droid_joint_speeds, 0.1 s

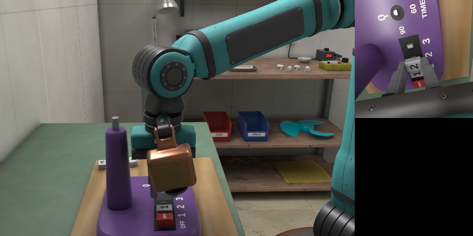R joints -1 -4 109 0 74 -67, 610 12 84, 0 0 -100, -93 37 0, 28. Camera 846 565 425, -41 -86 -32, -90 43 0

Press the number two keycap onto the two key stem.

[0.01, 0.01, 0.05, 0.00, -0.06, -0.01, 1.00]
